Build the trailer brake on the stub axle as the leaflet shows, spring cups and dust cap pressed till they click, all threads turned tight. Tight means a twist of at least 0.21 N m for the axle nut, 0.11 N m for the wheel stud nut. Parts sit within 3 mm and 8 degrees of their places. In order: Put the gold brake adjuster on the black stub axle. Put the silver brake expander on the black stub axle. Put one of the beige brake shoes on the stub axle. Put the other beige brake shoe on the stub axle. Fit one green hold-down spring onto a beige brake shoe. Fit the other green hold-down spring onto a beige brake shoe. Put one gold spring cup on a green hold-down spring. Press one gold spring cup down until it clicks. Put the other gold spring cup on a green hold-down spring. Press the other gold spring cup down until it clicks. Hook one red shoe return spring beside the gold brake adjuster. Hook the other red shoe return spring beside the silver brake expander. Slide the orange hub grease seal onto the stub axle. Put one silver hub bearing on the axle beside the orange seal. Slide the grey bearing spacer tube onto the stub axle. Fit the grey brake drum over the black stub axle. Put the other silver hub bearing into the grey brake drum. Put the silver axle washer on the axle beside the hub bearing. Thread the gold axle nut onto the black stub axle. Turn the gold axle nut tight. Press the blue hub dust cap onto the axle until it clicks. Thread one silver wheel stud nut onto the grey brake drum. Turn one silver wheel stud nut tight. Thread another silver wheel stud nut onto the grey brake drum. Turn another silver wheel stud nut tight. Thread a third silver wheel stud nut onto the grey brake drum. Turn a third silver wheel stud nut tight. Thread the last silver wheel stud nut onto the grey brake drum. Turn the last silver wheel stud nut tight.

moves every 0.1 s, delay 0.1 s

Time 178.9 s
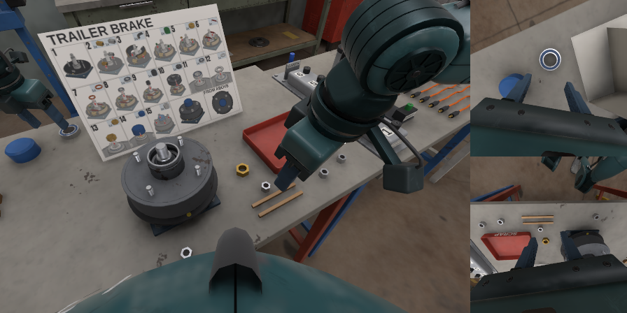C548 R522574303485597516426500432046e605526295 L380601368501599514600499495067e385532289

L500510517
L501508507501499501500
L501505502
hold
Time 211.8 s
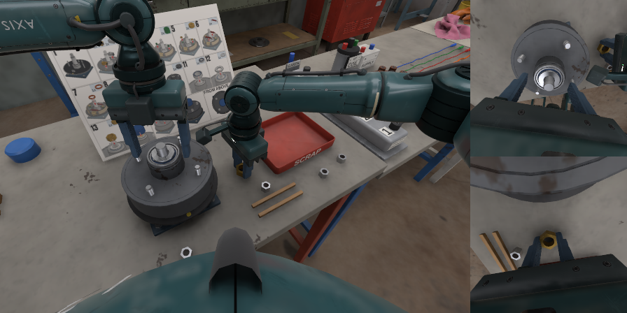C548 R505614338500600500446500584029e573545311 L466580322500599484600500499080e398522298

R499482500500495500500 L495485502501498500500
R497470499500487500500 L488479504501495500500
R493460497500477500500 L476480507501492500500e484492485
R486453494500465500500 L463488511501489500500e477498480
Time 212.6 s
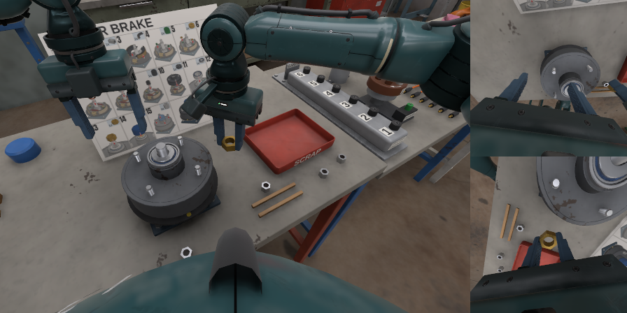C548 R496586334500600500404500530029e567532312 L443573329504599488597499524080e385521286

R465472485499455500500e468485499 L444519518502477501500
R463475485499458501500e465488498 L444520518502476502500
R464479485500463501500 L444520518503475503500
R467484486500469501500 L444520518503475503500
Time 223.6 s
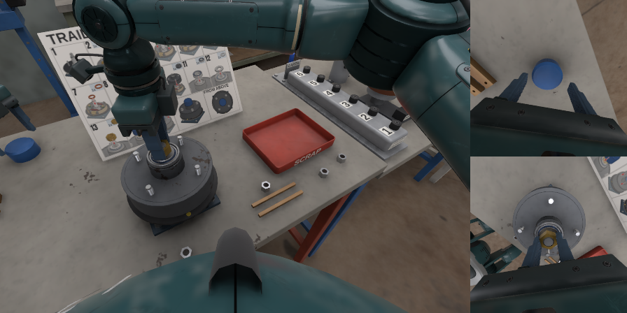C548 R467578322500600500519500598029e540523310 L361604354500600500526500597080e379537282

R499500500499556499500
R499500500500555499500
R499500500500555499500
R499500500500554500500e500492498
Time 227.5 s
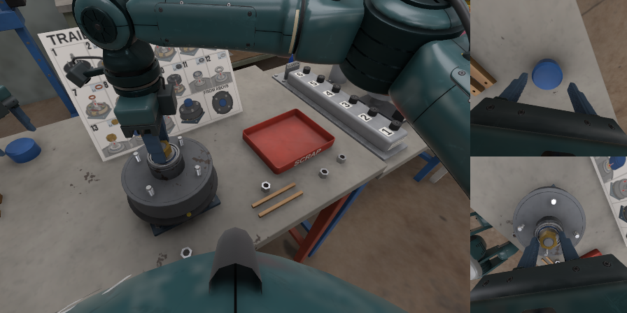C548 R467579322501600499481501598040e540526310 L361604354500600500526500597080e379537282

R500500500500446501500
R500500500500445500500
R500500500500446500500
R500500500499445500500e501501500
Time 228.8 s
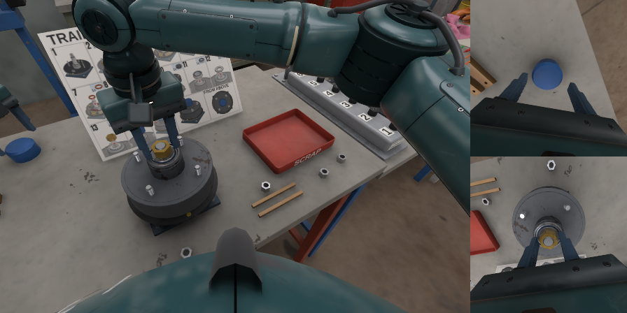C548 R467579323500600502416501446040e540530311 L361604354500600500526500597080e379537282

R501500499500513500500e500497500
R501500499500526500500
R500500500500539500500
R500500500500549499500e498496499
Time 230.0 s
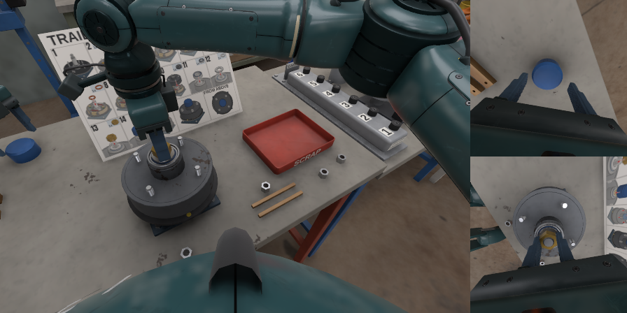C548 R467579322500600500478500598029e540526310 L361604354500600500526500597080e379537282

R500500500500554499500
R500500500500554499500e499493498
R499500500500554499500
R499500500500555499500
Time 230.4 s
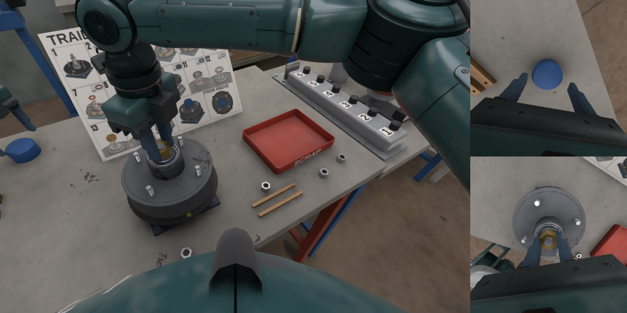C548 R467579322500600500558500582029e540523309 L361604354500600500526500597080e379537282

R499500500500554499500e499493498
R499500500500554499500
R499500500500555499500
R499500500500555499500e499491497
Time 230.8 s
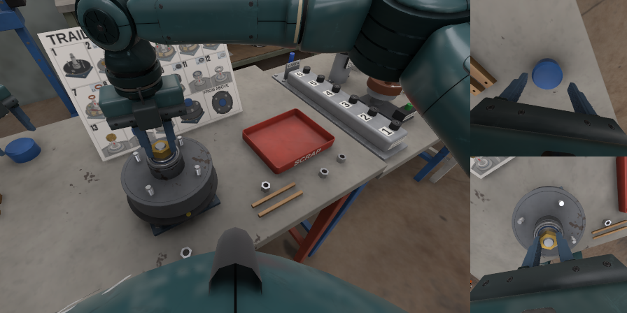C548 R467579322499600499597501523029e540521309 L361604354500600500526500597080e379537282

R499500500500554499500
R499500500500555499500
R499500501500554499500e498489496
R499500501500555499500
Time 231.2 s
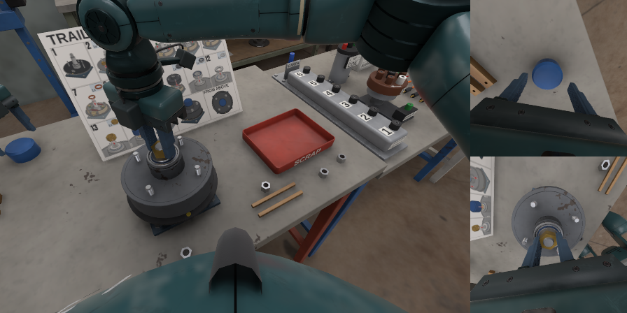C548 R467579322499600500582501443029e540518308 L361604354500600500526500597080e379537282

R499500501500554499500
R499499501500551499500e496490495
R499499501500532499500
hold
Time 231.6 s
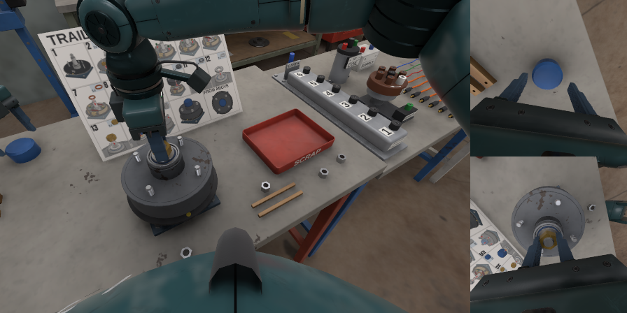C548 R467579322498600500515501401029e539513306 L361604354500600500526500597080e379537282

hold
hold
R500500500500500500500
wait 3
R499500500500487500511
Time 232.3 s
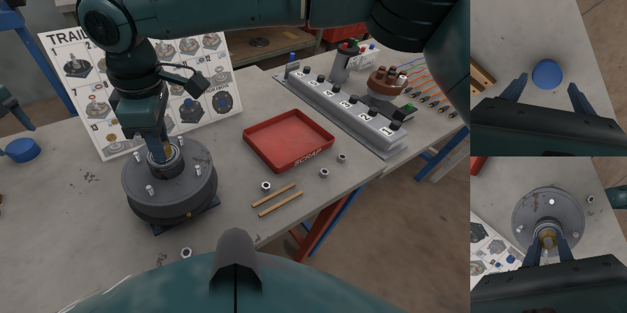C548 R467579322499600500506501400029e539512306 L361604354500600500526500597080e379537282

R499499500500473500500
R499499500500460500500
R500500501500450500500e501508503
R500501500500446500500
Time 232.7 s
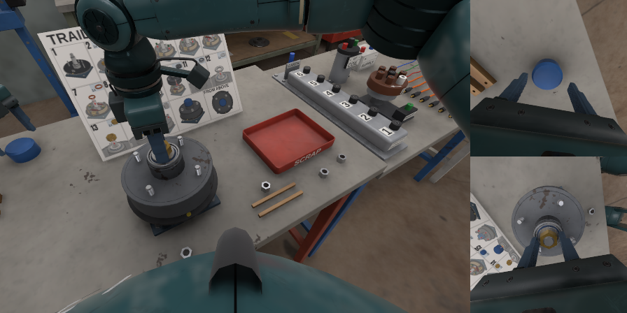C548 R467579322499600500542501409040e540515307 L361604354500600500526500597080e379537282

R500500500500446500500
R501500500499445500500e501510503
R501500500499445500500
R500500499500445501500e500506502
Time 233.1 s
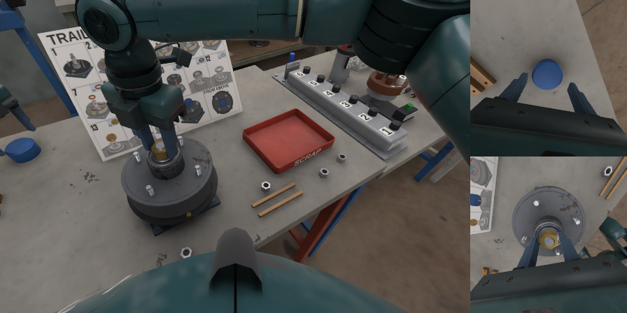C548 R467579322499600499595500469040e540519308 L361604354500600500526500597080e379537282

R500500499500445501500
R500500500500446500500
R500501500500446500500e498506501
R500501500500445500500
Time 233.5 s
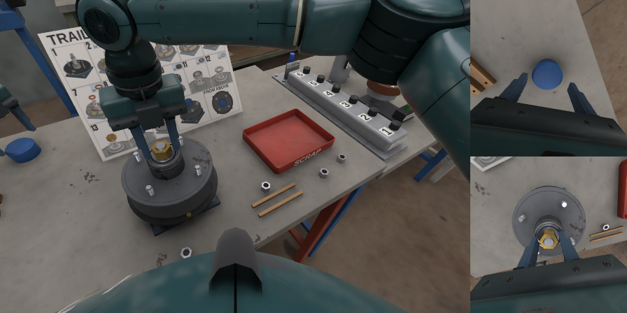C548 R467579322500600499587501550040e540523309 L361604354500600500526500597080e379537282

R500500500499445500500
R500500500499446500500e499503500
R500500500500446501500
R500500500500445501500
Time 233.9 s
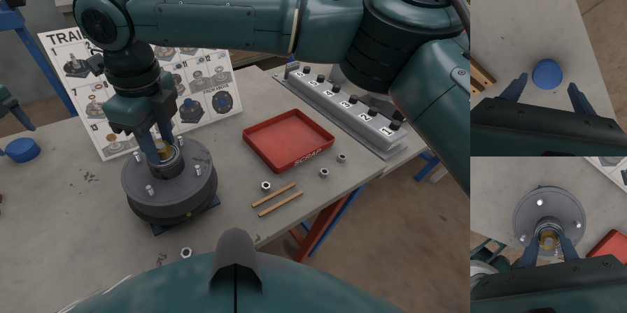C548 R467579322501600499521501598040e539525310 L361604354500600500526500597080e379537282

R501500501500445500500
R500500500500446500500e500501500
R500500500500446500500
R500500500500445500500
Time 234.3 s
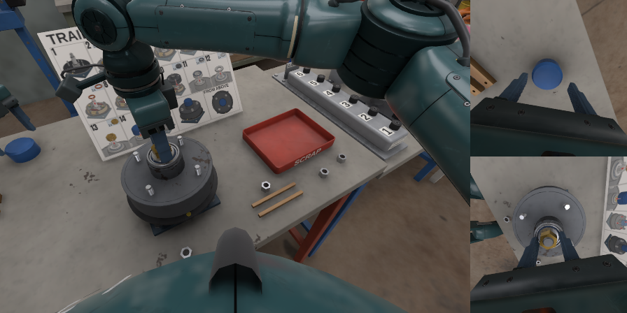C548 R467579322501600500442501581040e540527310 L361604354500600500526500597080e379537282

R500500500499445501500
R500500500499445501500e501503501
R500500500500445501500
R500500500500445500500
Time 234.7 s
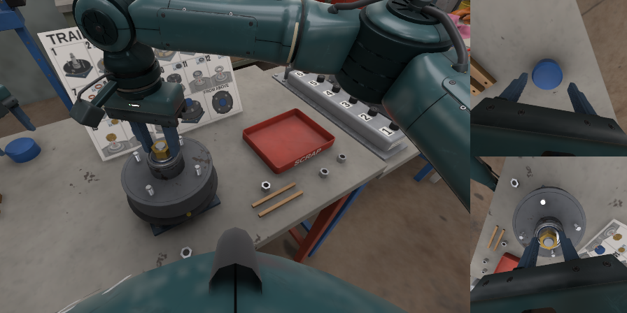C548 R467579322501600501401501512040e540529310 L361604354500600500526500597080e379537282

R500500500500449500500e501501500
R499500500500469500500
R500500500500489500500
hold
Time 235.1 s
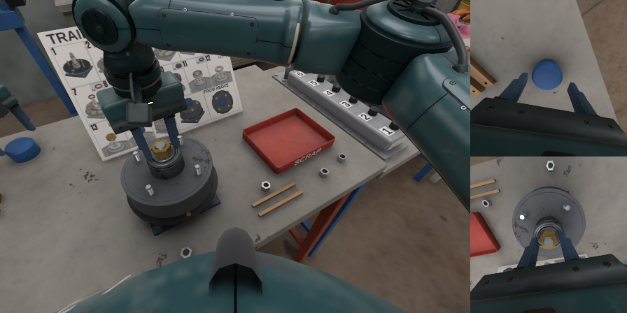C548 R467578322500600501417501445040e540529311 L361604354500600500526500597080e379537282

hold
R500500500500513500482
R500500500500527500500
R500500500500540500500
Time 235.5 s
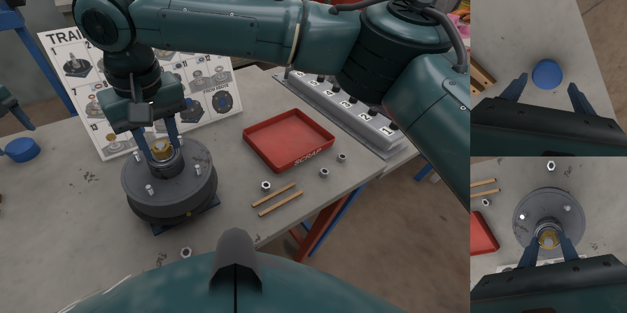C548 R467579322500600501413501451036e540529311 L361604354500600500526500597080e379537282

R500500500500550500500e499497500
R500500500500554499500
R500500500501555499500e497495499
R500500500501554499500
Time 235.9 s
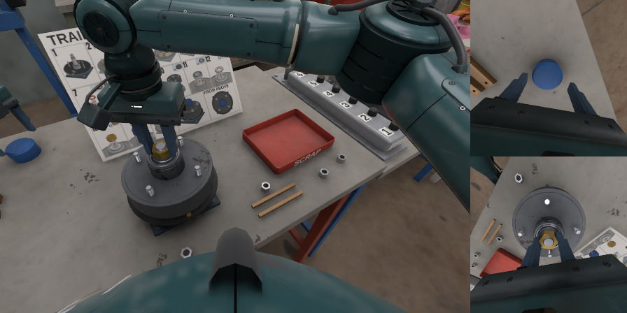C548 R467579322500600501402500520029e540529311 L361604354500600500526500597080e379537282

R500500500500555499500e498495499
R500500500500555499500
R500500500500555499500e498495499
R500500500500554499500
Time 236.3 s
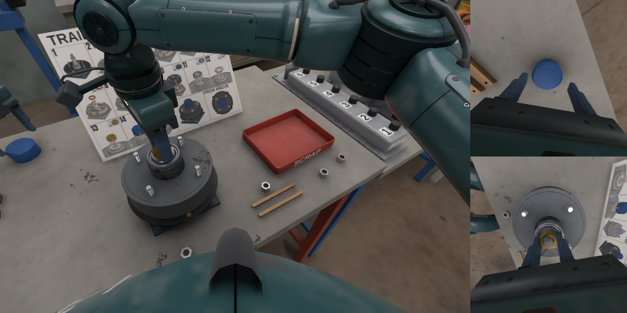C548 R467579322501600500449500586029e540527310 L361604354500600500526500597080e379537282

R500500500500555499500e500493498
R499500500500555499500
R499500500500556499500
R499500500500555500500
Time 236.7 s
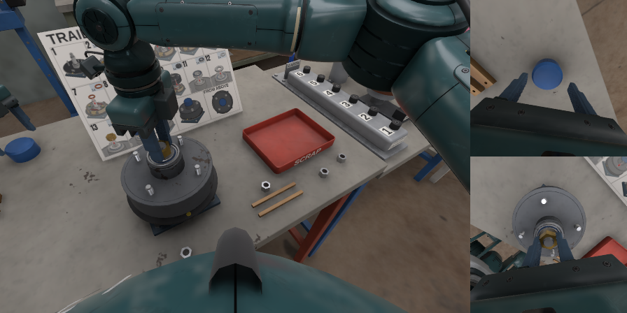C548 R467579322501600500530500595029e540524310 L361604354500600500526500597080e379537282

R499500500500555500500e500493499
R499500500500555500500
R499500501500555500500
R499500501500555499500e499491497
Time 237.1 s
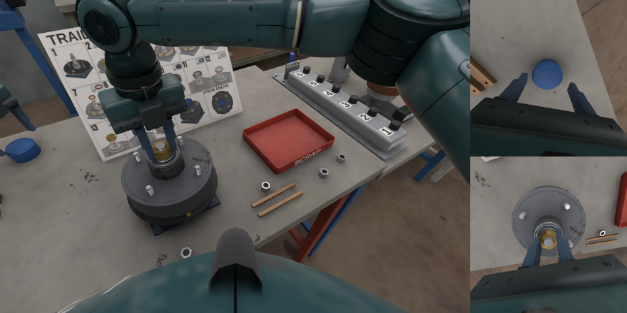C548 R467579322500600499591501542029e540522309 L361604354500600500526500597080e379537282

R499500501500555499500
R499500501501555499500
R499500501501555499500e499490497
R499500501501555499500
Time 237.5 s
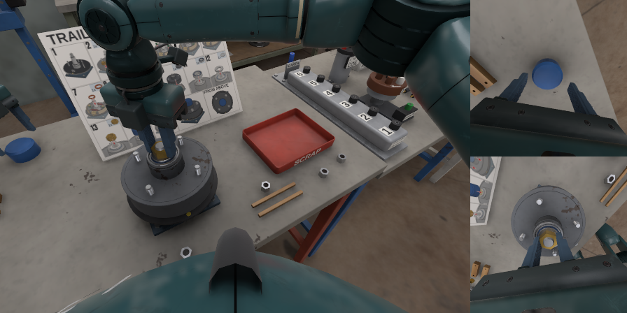C548 R467579322499600499592501461029e540519309 L361604354500600500526500597080e379537282

R499500501501555499500
R499500501501555499500e497489495
R499500501501550499500
R499500501501532499500
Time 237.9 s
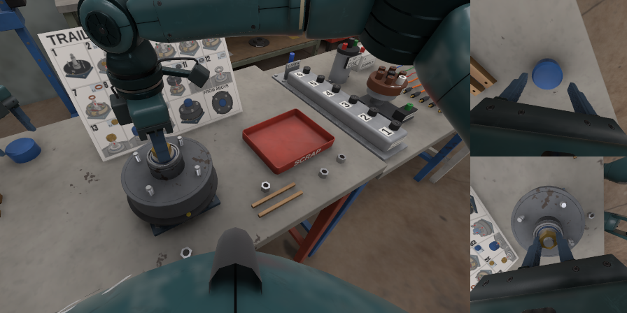C548 R467579322498600500523500403029e539514307 L361604354500600500526500597080e379537282

hold
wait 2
R500500500500500500500
hold
hold
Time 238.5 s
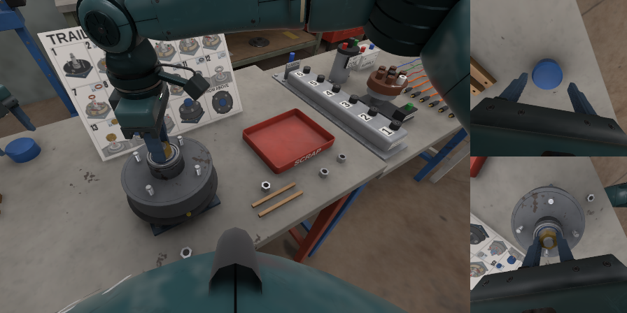C548 R467579322498600500504500400029e540513306 L361604354500600500526500597080e379537282

hold
R499500500500487500511 L499502499
R499500500500472500500 L498505499
R500500500500458500500 L498509498
R501500500500448500500e501508503 L498512498
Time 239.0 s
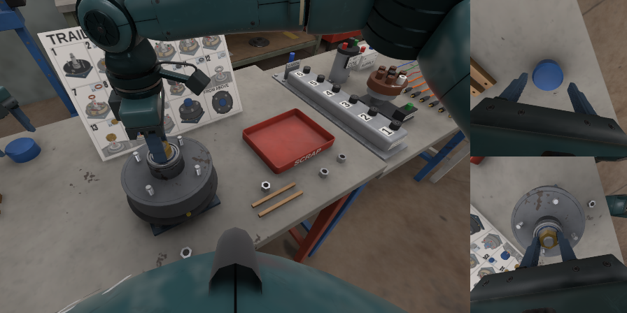C548 R466579322498600500524501403039e540515307 L360605354500600500526500597080e379537282

R500500500500443500500 L499513499
R500500500500442500500 L499512500
R500500500500443500500e500507502 L500508500500500501500
R500501500500443500500 L500504500
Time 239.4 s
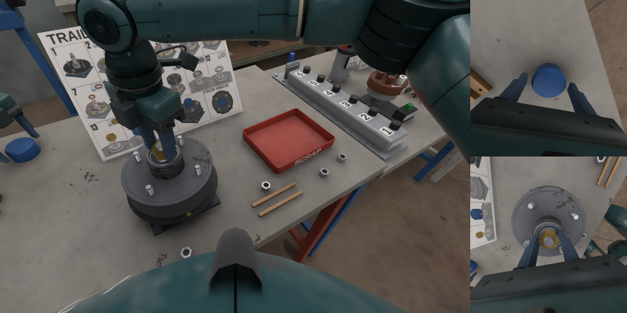C548 R467579322499600500588501453040e540519308 L360610353500600500526500597080e379540282

R500500499499443500500 L500502500
R500500500499443500500e500506501 L500501500
R500500500500443501500
R500500500500442501500
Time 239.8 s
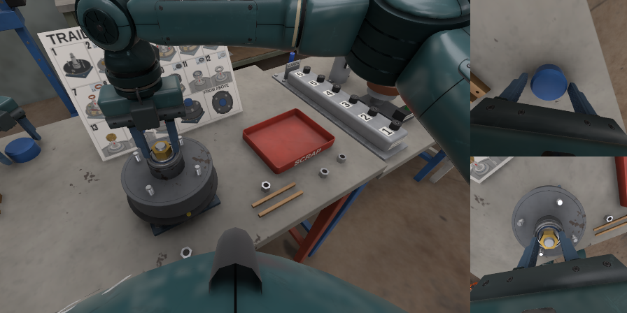C548 R467579322500600499593501537040e540522309 L360612353499600500526500596080e380540282

R501500500500442500500e499506501
R501500501500442500500
R500500500499442500500
R500501500500443500500e499502500
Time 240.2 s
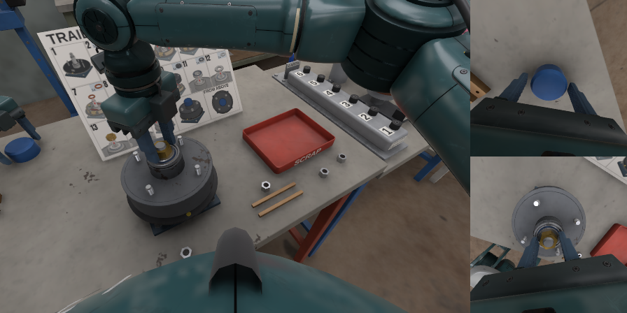C548 R467579322501600499530500595040e540525310 L360611353499600500526500597080e379540282

R500500500500442501500
R500499500500442501500
R500500500500443500500
R500501500500447500500e500501500
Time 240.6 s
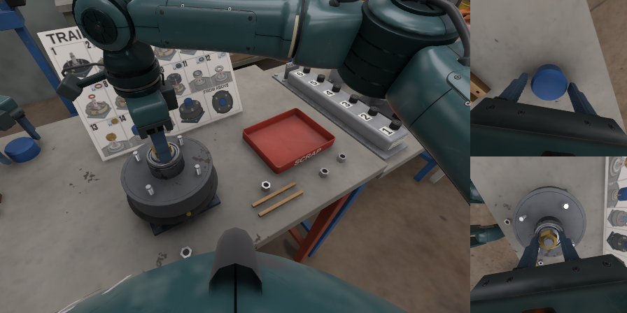C548 R467579322501600500445500584040e540527310 L360611353499600500526500597080e379540282

R500501500500467500500
R500500501500488500500
R500500500
hold
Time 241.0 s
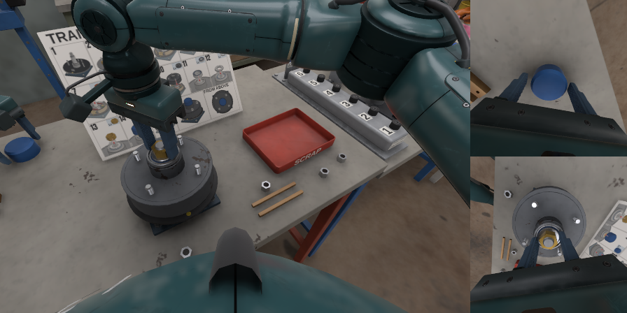C548 R467579323501600501411501546040e540527310 L360611353499600500526500597080e379540282

R500500500500503500460
R500500500500513500500
R500500500500526500500
R500500500500539500500
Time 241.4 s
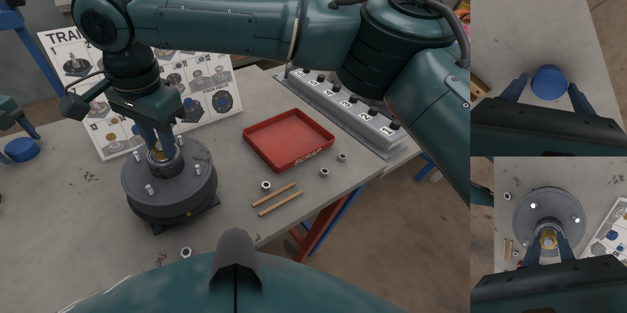C548 R467579322501600501415501553031e540527310 L360611353499600500526500597080e379540282

R500500500500549499500e500495499
R500500500500554499500
R500500500500555499500
R500500500500555499500e499495499
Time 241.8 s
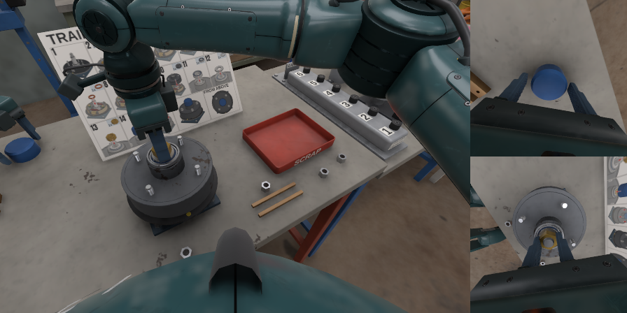C548 R467579322501600500469500595029e540527310 L360611353499600500526500597080e379540282

R500500500500555499500
R500500500500555499500
R500500500500554498500e498493498
R500500500500555498500
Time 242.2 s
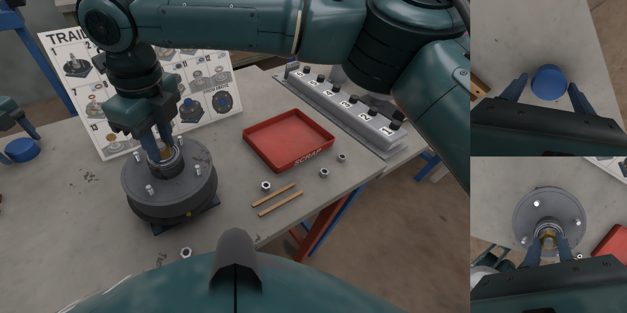C548 R467579322499600499549501587029e540525310 L360611353499600500526500597080e379540282

R500500500500556499500
R499500500500555499500e499493498
R499500500500554499500
R499500500500555499500
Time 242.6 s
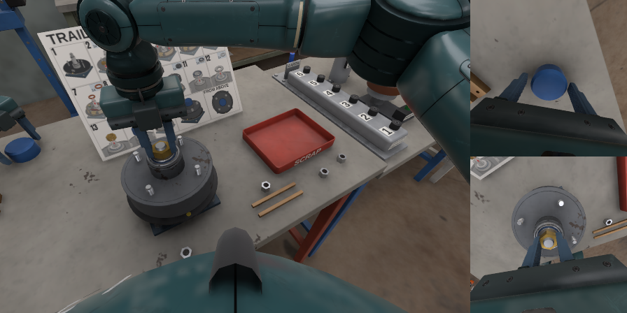C548 R467579322499600499598501522029e540522309 L360611353499600500526500597080e379540282

R499500500500554499500e498490497
R499500500500554499500
R499500500500553499500
R499500500500542499500
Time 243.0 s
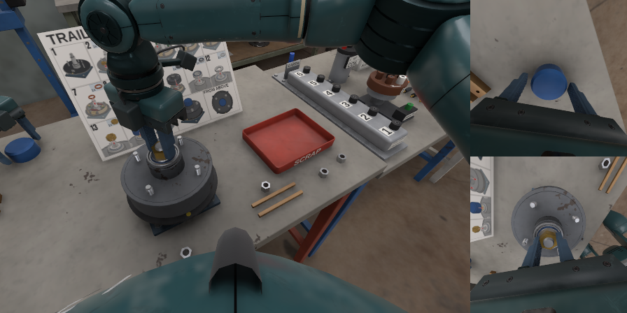C548 R467579322498600500581501442029e540518308 L360611353499600500526500597080e379540282

R499500500500530499500e496493497
R499500500500522499500
R499500500500517499500
R499500500500514499500
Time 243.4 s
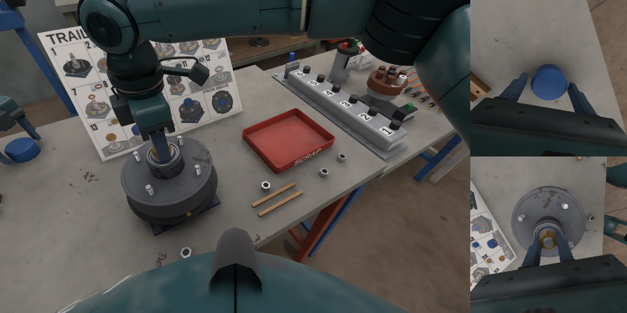C548 R467579322498600501543501410029e540516308 L360611353499600500526500597080e379540282

R499500500500511499500
hold
hold
R499500501499501500511 L500500500500500500475
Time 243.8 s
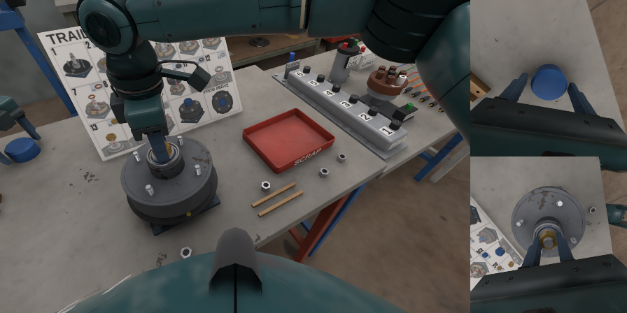C548 R467579322499600501529501404029e540515307 L360611353499600500526500597080e379540282

hold
R499500500500500499500
hold
hold
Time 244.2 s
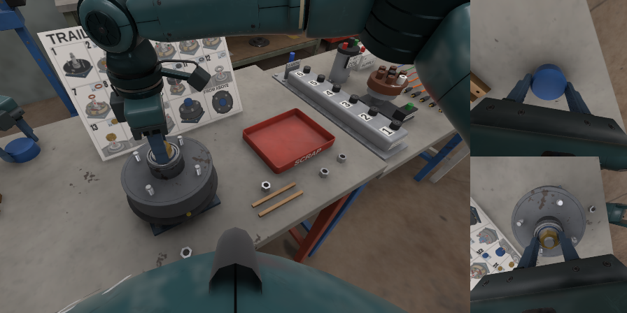C548 R466579322499600500528501404040e540515307 L360611353499600500526500597065e379540282

hold
R501499500
R501494500 L501496500
R502488501500499500500 L503491499
R508482502500495500500 L512485496500503500500
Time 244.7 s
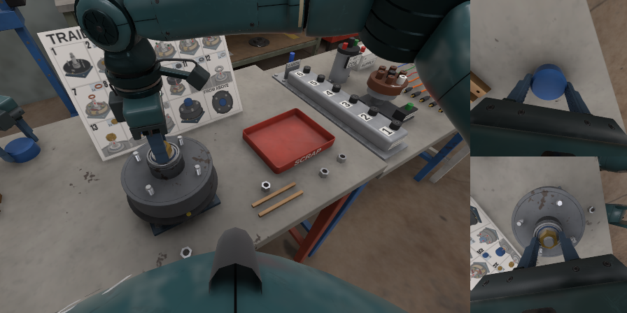C548 R467578322499600501529501404040e540515307 L360611353499600500526500597064e379540282

R516479504500491500500 L524481492500506500500
R529484507500486500500e528492502 L536477489500511500500
R540493510499482500500e539496503 L546475487499516499500
R551504513499476500500e548504504 L553474485499521499500
